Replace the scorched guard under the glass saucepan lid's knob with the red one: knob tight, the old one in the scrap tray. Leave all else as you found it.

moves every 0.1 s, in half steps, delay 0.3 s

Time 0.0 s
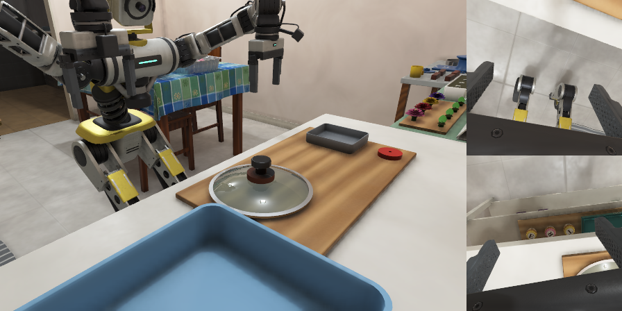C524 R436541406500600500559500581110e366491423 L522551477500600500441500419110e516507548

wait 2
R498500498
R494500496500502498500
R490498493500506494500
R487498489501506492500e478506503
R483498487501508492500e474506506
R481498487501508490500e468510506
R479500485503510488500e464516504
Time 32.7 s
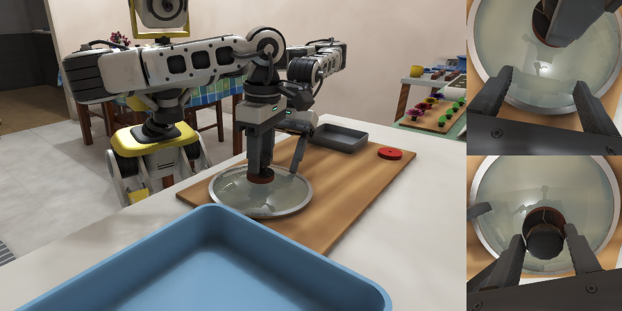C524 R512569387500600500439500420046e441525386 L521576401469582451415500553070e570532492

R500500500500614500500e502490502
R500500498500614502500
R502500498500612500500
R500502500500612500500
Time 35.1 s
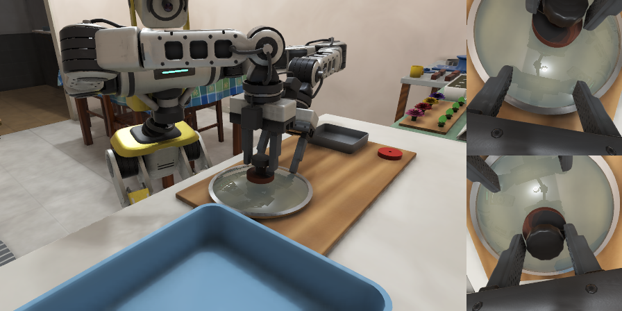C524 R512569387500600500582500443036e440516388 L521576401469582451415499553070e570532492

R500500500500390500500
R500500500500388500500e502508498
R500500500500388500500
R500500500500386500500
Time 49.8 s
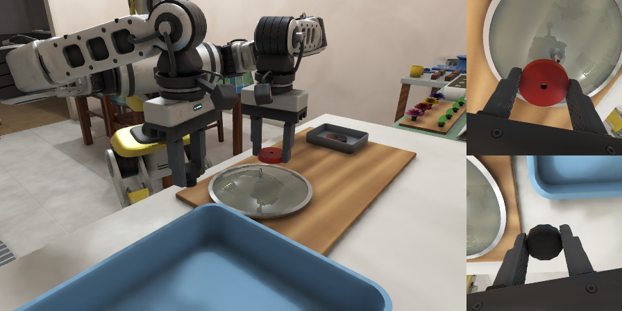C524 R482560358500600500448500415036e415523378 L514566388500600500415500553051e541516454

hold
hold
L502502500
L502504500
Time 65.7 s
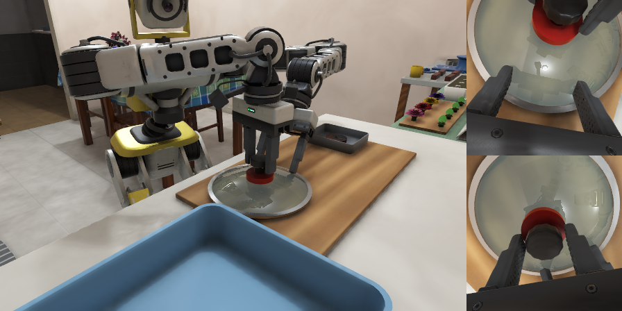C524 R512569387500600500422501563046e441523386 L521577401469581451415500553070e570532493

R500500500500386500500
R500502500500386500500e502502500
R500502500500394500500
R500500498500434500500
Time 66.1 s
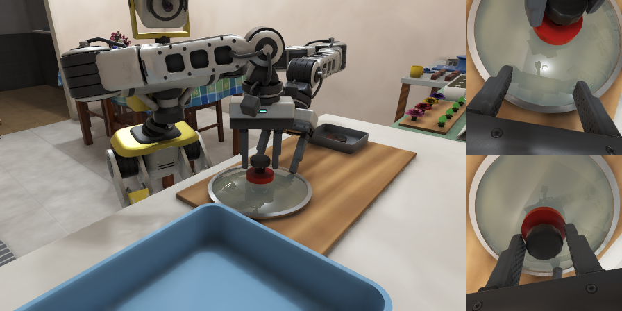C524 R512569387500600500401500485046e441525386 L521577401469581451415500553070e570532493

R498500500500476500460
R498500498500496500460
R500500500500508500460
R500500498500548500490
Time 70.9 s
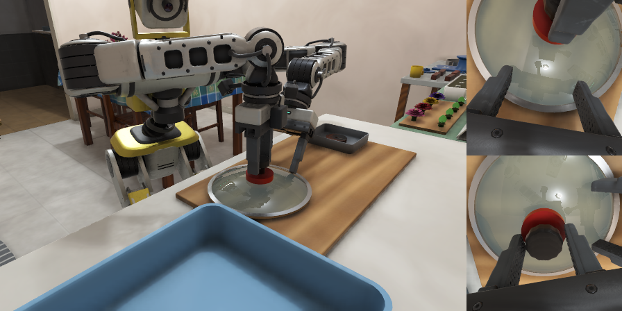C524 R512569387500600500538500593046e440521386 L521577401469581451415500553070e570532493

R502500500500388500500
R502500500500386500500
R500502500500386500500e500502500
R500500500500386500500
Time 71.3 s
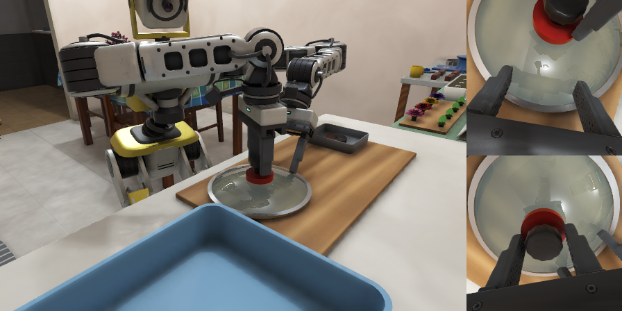C524 R512569386500600500448500586046e440523386 L521577401469581451415500553070e570532493

R500500500498386500500
R500500500500388500500
R500500498500388500500e496504498
R500502500500386500500
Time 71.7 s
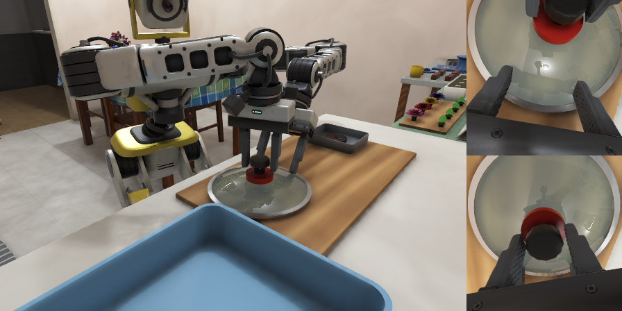C524 R512569387500600500402500519046e441524386 L521577401469581451415500553070e570532493

R500502500500394500500
R500500498500432500500
R500500498500474500460
R498500498500498500460
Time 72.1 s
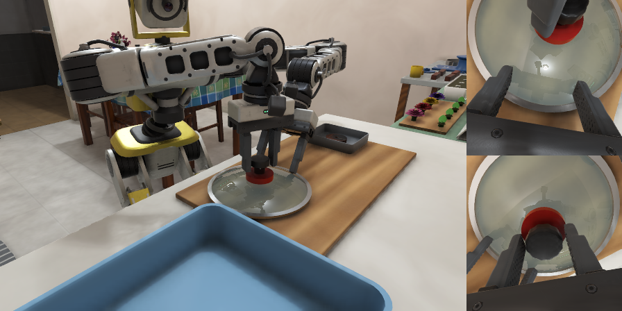C524 R512569387500600500420500440046e441526385 L521577401469581451415500553070e570532493

R498500500500510500490
R500500500500548500490e494494500
R500500500500588500490
R500500500500608500500e494492500
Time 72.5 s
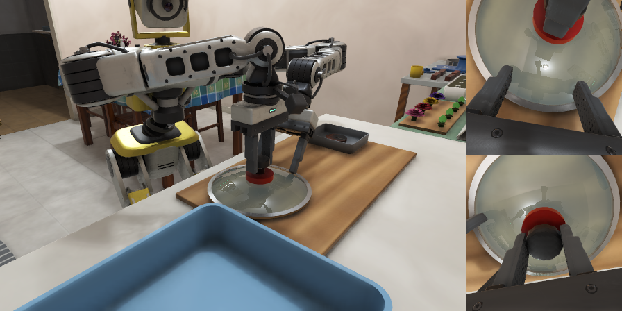C524 R512569386500600500433500426036e441526385 L521577401469581451415500553070e570532493

R500500500500612500500
R500500500500612500500
R500500500500612500500e496494500
R500500500500612500500
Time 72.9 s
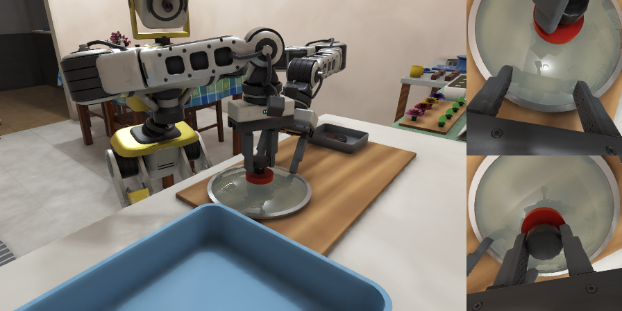C524 R512569386500600500405500470036e441525385 L521577401469581451415500553070e570532493

R500500500500612500500
R500500500500612500500e494494500
R500500500500612500500
R500500500500612500500e496488502
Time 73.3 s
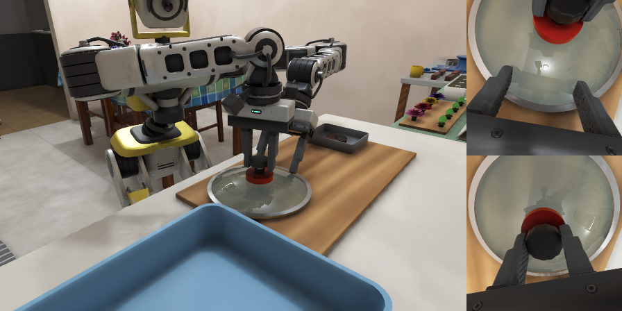C524 R512569386500600500418500558036e440524386 L521577401469581451415500553070e570532493

R500500500500612500500
R500500500500614500500
R500500500500614500500
R500500500500612500500e498488502
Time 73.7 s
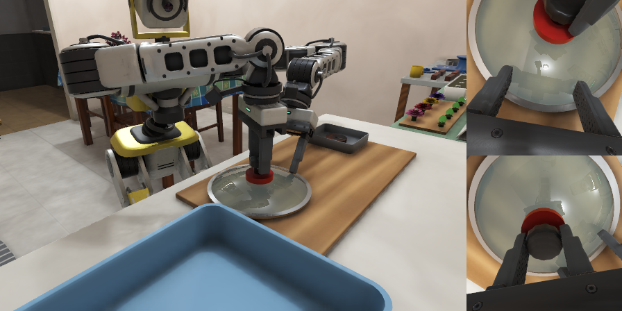C524 R512569386500600500487500599036e440522386 L521577401469581451415500553070e570532493

R500500500500612500500
R500500500500612500500
R500500500500612500500
R500500500500612500500e498488502
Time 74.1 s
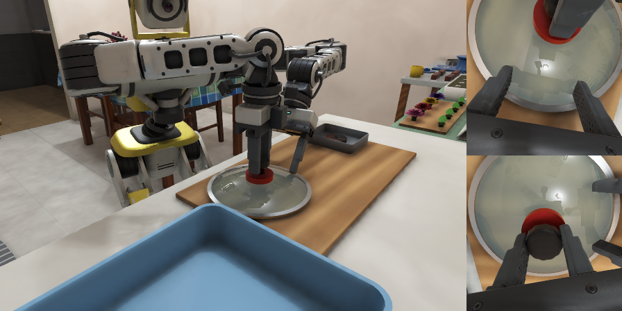C524 R512569386500600500556500583036e440521386 L521577401469581451415500553070e570532493

R500502500500612500500
R500502500500612500500
R500500500500612500500e498488504
R500500500500612500500
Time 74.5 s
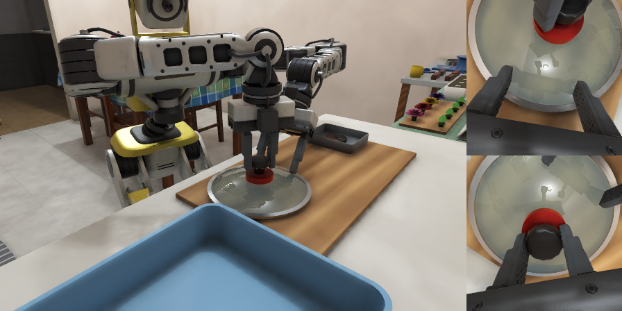C524 R512569386500600500599500516036e440519386 L521577401469581451415500553070e570532493

R500502500500604500500
R500500500500566500500
R500500500500526500500
hold
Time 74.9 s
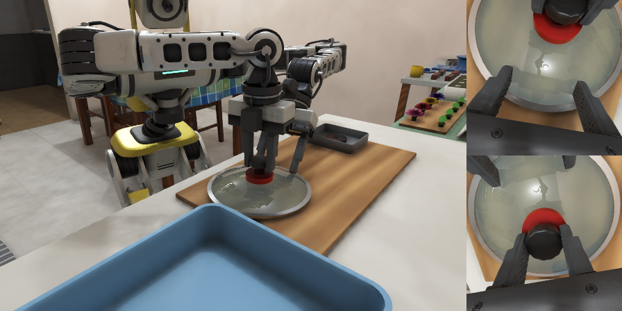C524 R512569386500600500579500438036e440517387 L521577401469581451415500553070e570532493

hold
R500500500500498500510
R500500500500488500500
R500500498500450500500e498502498
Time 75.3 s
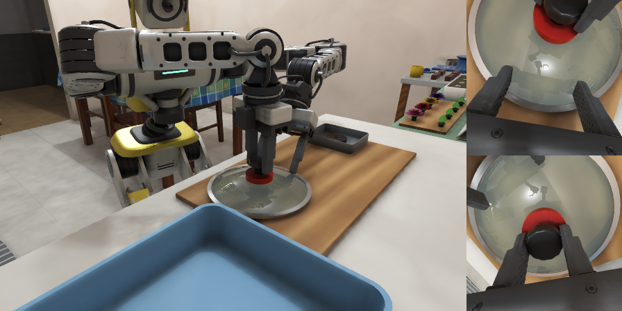C524 R512569386500600500557500418036e440516387 L521577401469581451415500553070e570532493

R500502498500412500500
R500502500500392500500e500506498
R500502500500386500500
R500498498500386500500
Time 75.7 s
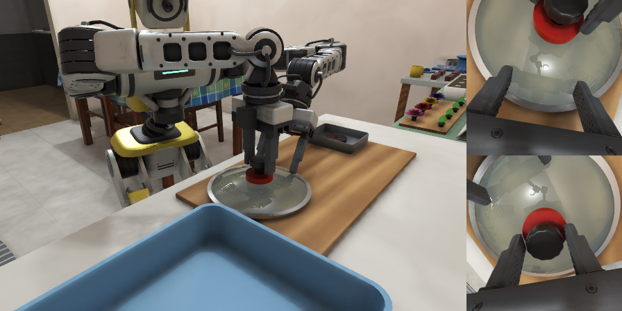C524 R512569386500600500575500434046e440517387 L521577401469581451415500553070e570532493

R500500498500386500500
R500500500500386500500e500506498
R500502500500388500500
R500500500500388500500
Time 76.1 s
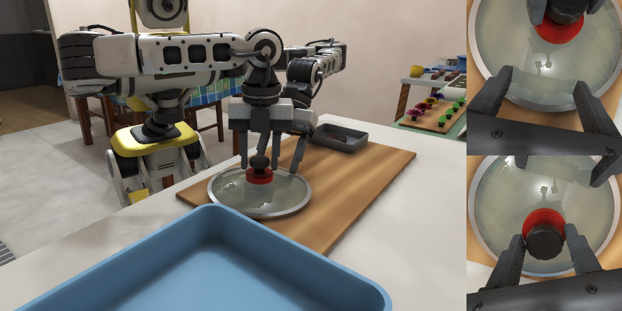C524 R512569386500600500600500501046e440519386 L521577401469581451415500553070e570532493

R500502500500386500500e504504500
R500500500498386500500
R500500500498386500500
R500502500500386500500
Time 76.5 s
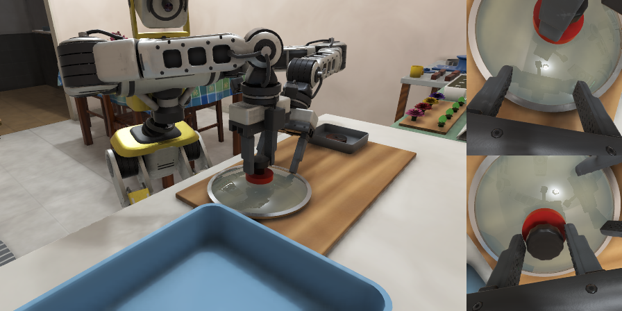C524 R512569386500600500559500581046e440521386 L521577401469581451415500553070e570532493

R500500500500388500500e504504500
R502500500500388500500
R502500500500386500500
R500500500500386500500
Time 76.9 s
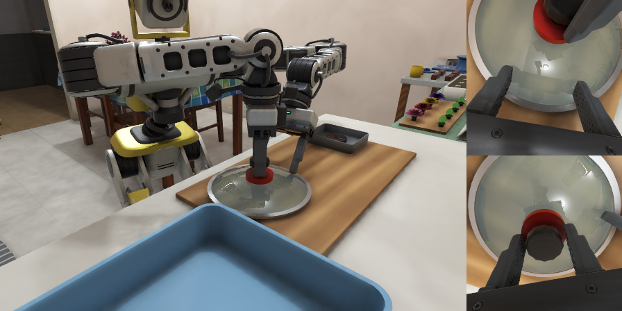C524 R512569386500600500480500598046e440523386 L521577401469581451415500553070e570532493

R498500500500386500500e498502498
R500500498500388500500
R502500498498388500500
R502502500500386500500e498506500
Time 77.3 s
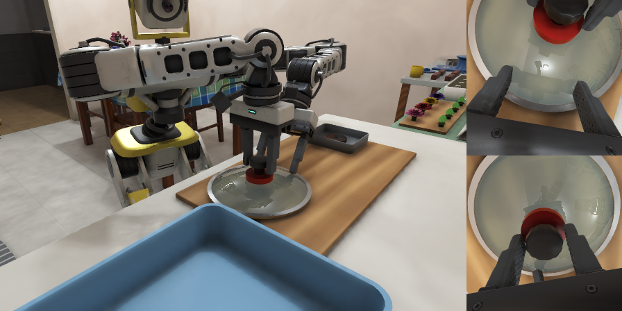C524 R512569387500600500414500551046e440524385 L521577401469581451415500553070e570532493

R500502500500386500500
R500500500500386500500
R500500500500394500500e498502500
R500500500500434500500
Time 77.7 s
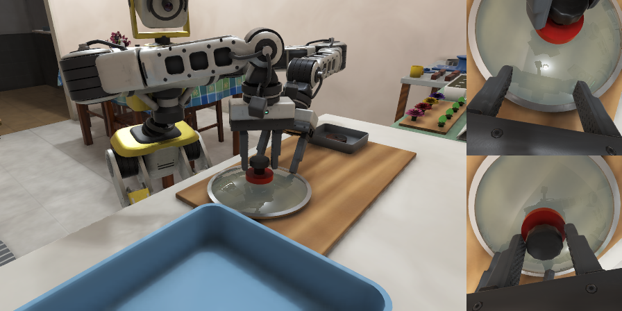C524 R512569386500600500404500471046e440525385 L521577401469581451415500553070e570532493

R500500498500476500460
R500500500500496500460
R500500500500508500463
R500500500500546500500
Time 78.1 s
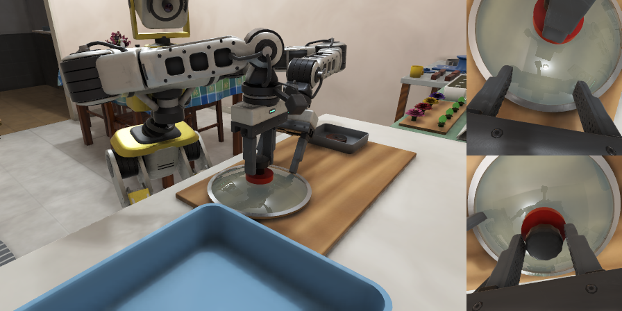C524 R512569386500600500438500421045e441525385 L521577401469581451415500553070e570532493

R500502500500586500500
R500502500500606500500e498494500
R500502500500610500500
R500502500500610500500
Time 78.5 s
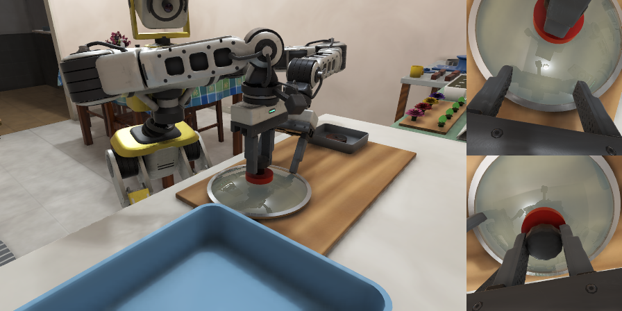C524 R512569386500600500429500430036e440526385 L521577401469581451415500553070e570532493

R500502500500610500500e498494500
R500502500500610500500
R500504500500610500500
R500504500500610500500e496494500
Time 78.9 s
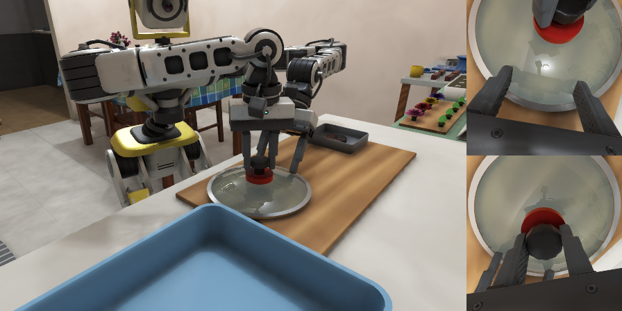C524 R512569386500600500401500511036e440524385 L521577401469581451415500553070e570532493

R500504500500610500500
R500504500500612500500
R500504500500612500500
R500504500500610500500e498490502
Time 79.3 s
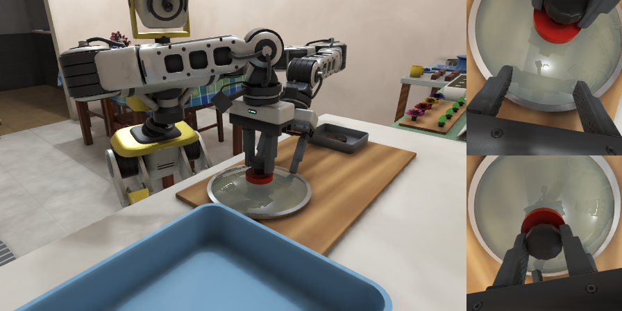C524 R512569386500600500439500580036e440523386 L521577401469581451415500553070e570532493

R500504500500610500500
R500506500500610500500 L500508498
R500506500500610500500 L500510498
R500506500502610500500e498492500
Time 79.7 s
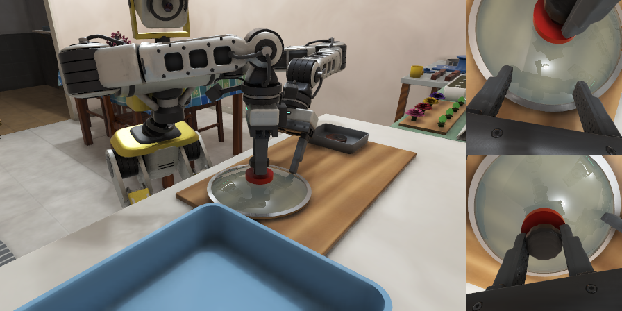C524 R512569386500600500506500600036e440522386 L521577401469581451415500553070e570532493

R500506500502610500500
R500506500500610500500
R500506500500610500500
R500506500502610500500e498490502
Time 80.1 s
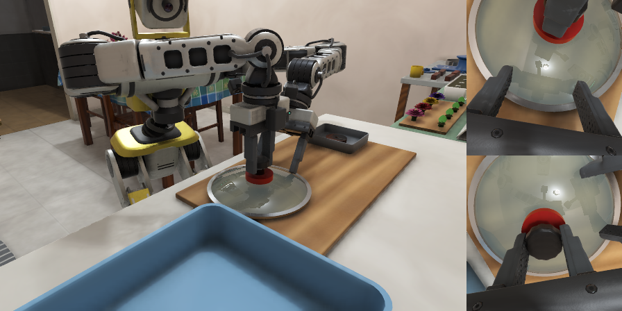C524 R512569386500600499583500556036e440520386 L521577401469581451415500553070e570532493

R500506500502608500500
R500506500500598500500
R500506500500586500500
R500506500500570500500
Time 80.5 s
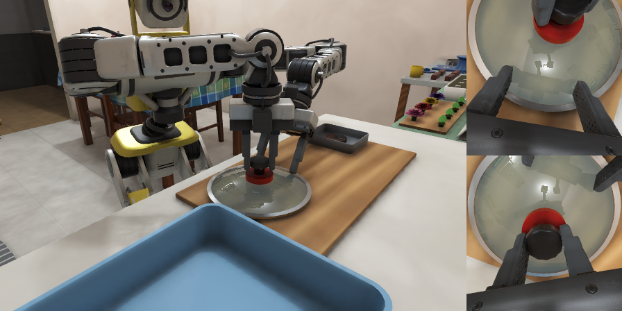C524 R512569386500600500598500479036e440518387 L521577401469581451415500553070e570532493

R500506500500556500500e498492502
R500506500500534500500
hold
hold
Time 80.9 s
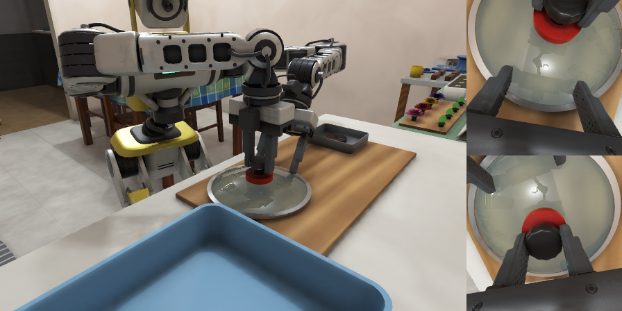C524 R512569386500600500571500429036e440517387 L521577401469581451415500553070e570532493

R500506500500532500500
R500506500500558500500
R500506500500546500500
hold
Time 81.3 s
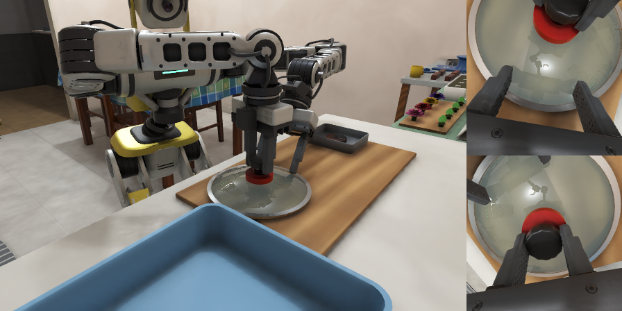C524 R512569386500600500562500421036e440516387 L521577401469581451415500553070e570532493

hold
hold
R500506500500504500524
hold
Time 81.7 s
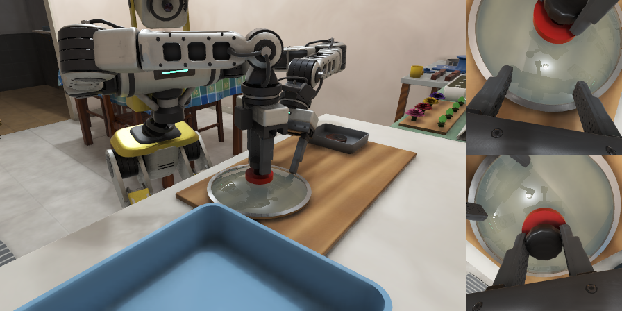C524 R512569386500600500541500409036e440516387 L521577401469581451415500553070e570532493

hold
hold
R500488498 L502496502
R500464498 L504470506
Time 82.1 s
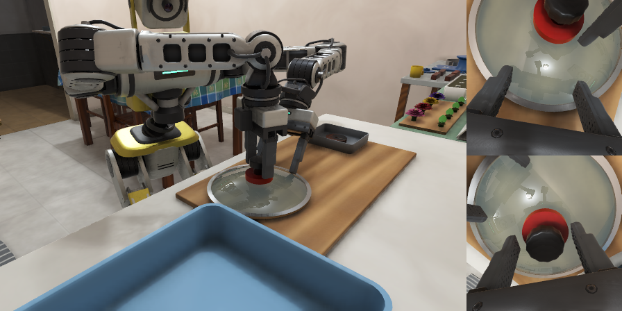C524 R512570387500600500539500408060e440516387 L521577401469581451415500553070e570532493

R496438500500498500520 L513440519
R484420503e489458511 L524426539
R462428506500496500500 L533428550
R436448508500496500500 L533436552
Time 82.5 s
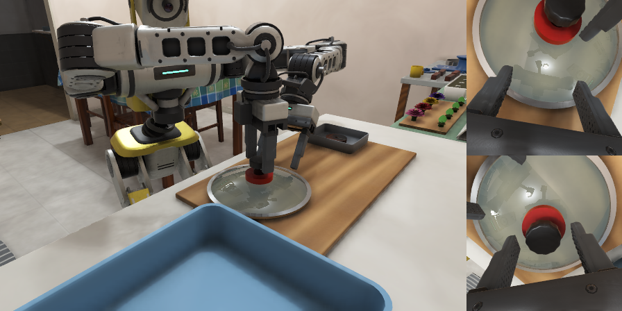C524 R511563386500600500539500408060e439513388 L522571403470582451415500553070e571530495

R422468509 L529452544
R424478509500498500500 L520466533
R438484510500496502500 L511480517e499488516
R456490507 L504494506
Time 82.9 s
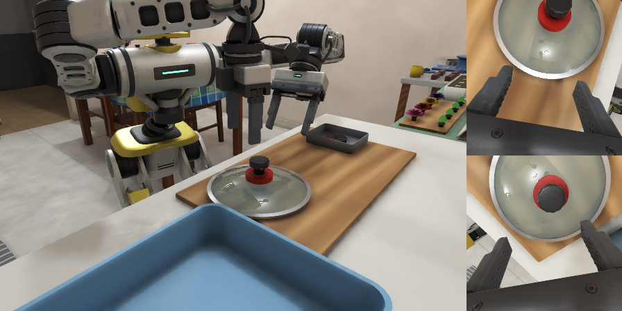C524 R500551388501600499541499409080e428507386 L529557413470582451415501553070e572527506

R474496504 L502500502
hold
R498500500
hold
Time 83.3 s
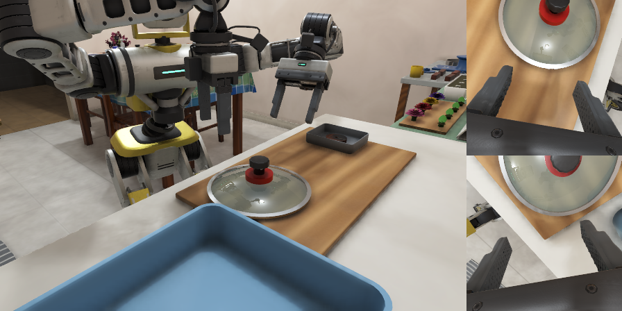C524 R490549389500600499543499410080e419505384 L530555416470582451415501553070e572526509

hold
hold
hold
hold
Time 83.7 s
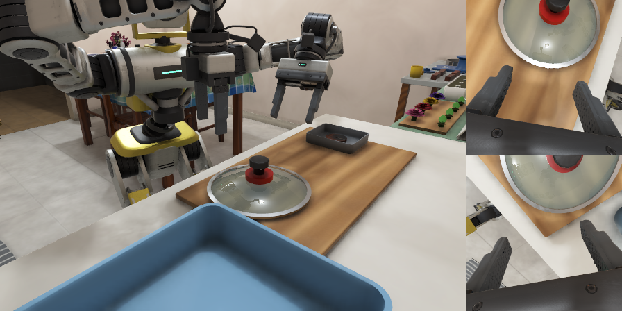C524 R489549389500600500543500410080e418505384 L530555416470582451415501553070e572526509

hold
hold
hold
hold
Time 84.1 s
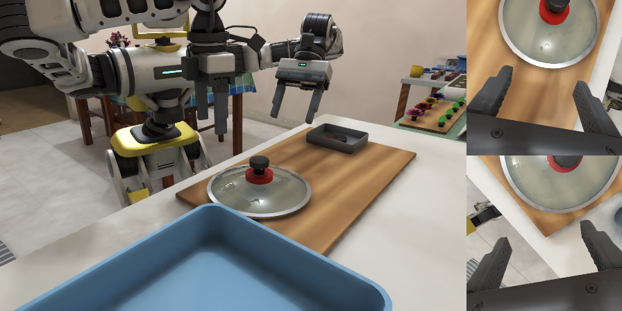C524 R489549389500600500543500410080e419505384 L530555416470582451415501553070e572526509

done
